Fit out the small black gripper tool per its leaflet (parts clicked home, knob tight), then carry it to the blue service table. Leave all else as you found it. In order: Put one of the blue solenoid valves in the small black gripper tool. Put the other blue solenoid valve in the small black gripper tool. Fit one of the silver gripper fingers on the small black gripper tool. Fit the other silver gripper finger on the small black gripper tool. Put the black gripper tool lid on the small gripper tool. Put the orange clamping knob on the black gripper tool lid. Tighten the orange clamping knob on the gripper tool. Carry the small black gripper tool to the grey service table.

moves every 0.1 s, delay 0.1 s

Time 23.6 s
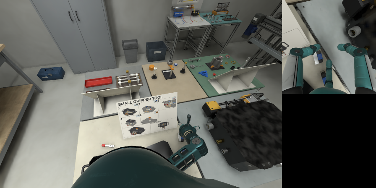C553 R580694319545579543569500428056t500464653i531518652m468518653e510652248 E488552

hold
hold
B499500501
B495500510
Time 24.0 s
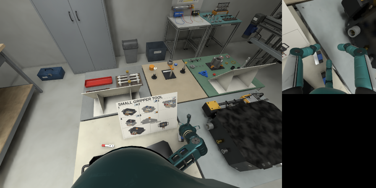C553 R580694320545579542569500427056t500464653i531518652m468518653e510652248 E488552

B486500527
R500500499 B477499546
B470498559
R499499497 B467498564
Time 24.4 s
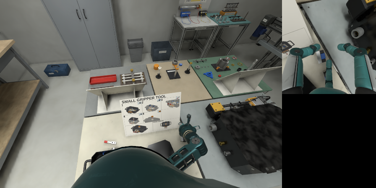C553 R580694319545579542569500427056t500464653i531518652m468518653e510652248 E488552

R499499499 B468498560
B474499550
R501501502 B483499534
B492500515
